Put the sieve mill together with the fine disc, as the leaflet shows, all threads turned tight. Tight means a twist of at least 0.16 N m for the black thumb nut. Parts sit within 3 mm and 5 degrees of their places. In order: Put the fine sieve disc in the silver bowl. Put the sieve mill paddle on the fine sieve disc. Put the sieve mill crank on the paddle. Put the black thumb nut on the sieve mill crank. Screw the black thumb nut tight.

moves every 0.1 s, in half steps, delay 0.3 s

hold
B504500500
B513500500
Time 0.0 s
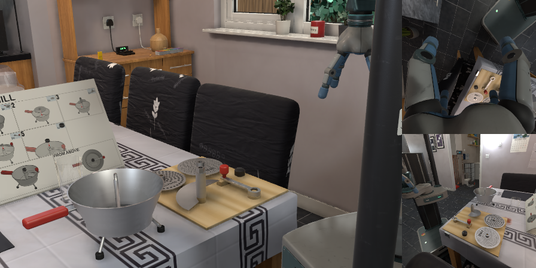C519 R599570540500600500405500469160t500407658i593500658m500593658r407500658e609504469

B519500500
B515500500
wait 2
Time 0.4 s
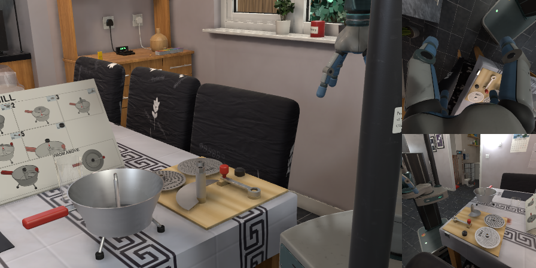C519 R598570544500600500405500469160t500407658i593500658m500593658r407500658e608504471

hold
hold
hold
hold
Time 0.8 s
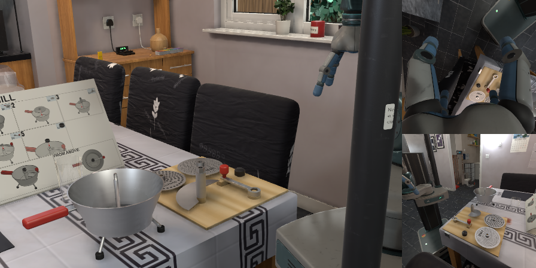C519 R597570546500600500405500469160t500407658i593500658m500593658r407500658e607504475

R482502504t500512500i488500500m500488500r512500500
R462506510500502500500
R436510519500506500500t500511500i489500500m500489500r511500500
R416512524500508500500t500510499i490500499m500490499r510500499
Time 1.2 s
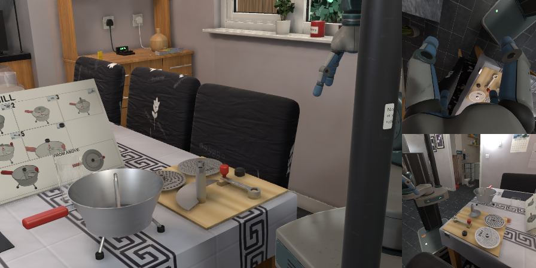C519 R597570547500600500405500469160t500407658i593500658m500593658r407500658e607504475

R400514527500510500500t500511500i489500500m500490500r510500500
R392514529500510500500t500511500i489500500m500489500r511500500
R390516530500510500500t500512500i489500500m500489500r511500500
R390516530501512502500t500511500i489500500m500489500r511500500
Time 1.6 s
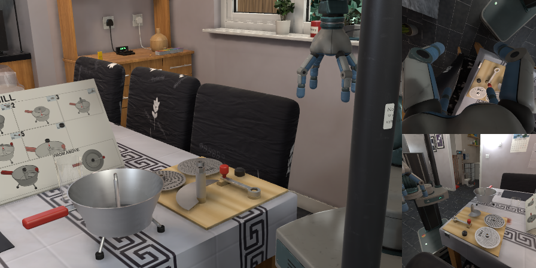C519 R585572550500600500404500472140t500421658i580500658m500580658r420500658e602504480

R392516529501514502500t500511500i489500500m500489500r511500500
R392516529500514500500t500512500i489500500m500489500r511500500
R390516530502512499500t500512500i489500500m500489500r511500500
R390516530503512501500t500512500i489500500m500489500r511500500
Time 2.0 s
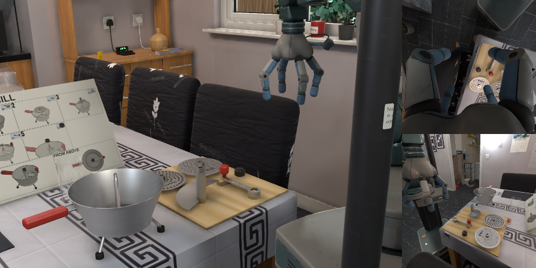C519 R559575557500600499402500482109t500437658i565500658m500565658r435500658e589506490

R392514529501514502500t500512500i488500500m500488500r512500500
R393516531501514502500t500513500i488500500m500488500r512500500
R391518532503512501500t500512500i487500500m500487500r513500500
R392520529503512501500t500506500i487500500m500487500r513500500
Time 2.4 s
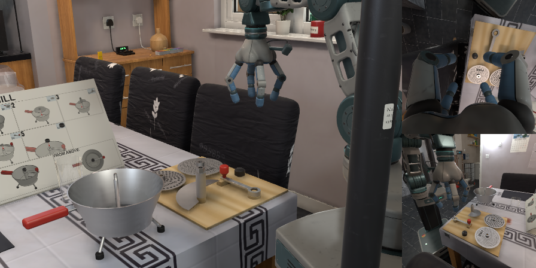C519 R535579564501600499400500492082t500452658i553500658m500553658r447500658e573511501

R400536527501512502500t500503499i495500499m500495499r505500499
R410556525501510502500t500511496i485500495m500485495r515500495
R434580520503510501500t500504499i494500498m500494498r506500498
R459596512503508501500t500507498i487500496m500487496r513500496
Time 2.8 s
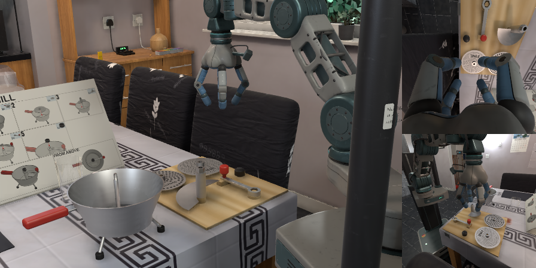C519 R512583570500600499400500502055t500464658i538500658m500538658r462500658e555521511

R486596507t500494502i504500502m500504502r496500502
R497584504
R503560501
R502538499
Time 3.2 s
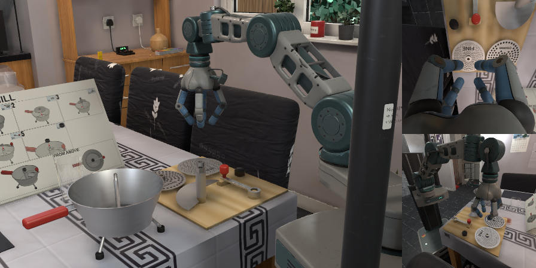C519 R500600574501600500400501508038t500471656i528500655m500528655r472500655e543532516

R502518499500500500500
R500506500
hold
hold
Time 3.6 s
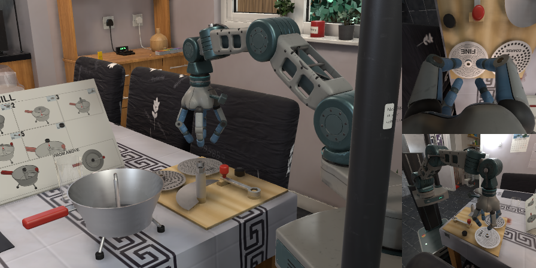C519 R500612574500600500400500508050t500465657i534500657m500534657r466500657e543534518

R498518505t500505500i496500500m500496500r504500500
R496540509
R493564513i496500500m500496500r504500500
R493576513t500504500i496500500m500496500r504500500
R496568509t500501500i499500500m500499500r501500500
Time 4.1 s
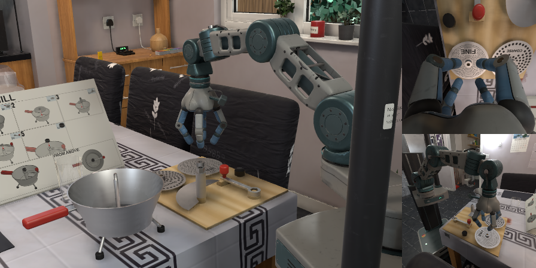C519 R499614575500600500400500508049t500466657i534500657m500534657r466500657e542535518

R498546505t500506498i491500497m500491497r509500497e502526508
R500522500t500502500i498500500m500498500r502500500
Rt500506498i491500497m500490497r509500497
Rt500498501i503500501m500503501r497500501
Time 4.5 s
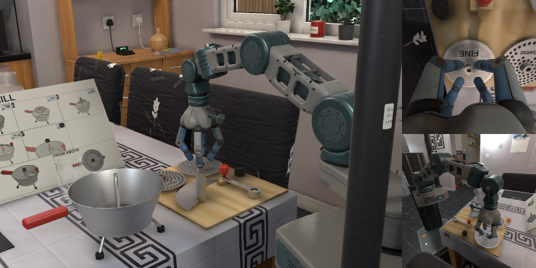C519 R498628577501600499400501508039t500471657i529500657m500529657r471500657e539543522

Rt500505498i493500497m500493497r507500497
R503500501t500497501i504500502m500504502r497500502
Rt500498501
Rt500501502i500500503m500500503r500500503
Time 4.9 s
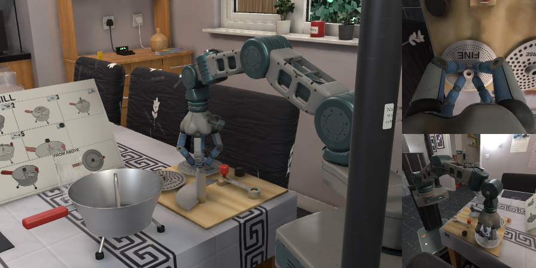C519 R498631577500600500400500508028t500476656i523500655m500523655r476500655e540545522

Rt500503501i498500501m500498501r502500501
Rt500504500i496500500m500496500r504500500
Rt500505500i495500500m500495500r505500500
Rt500505500i495500500m500495500r505500500
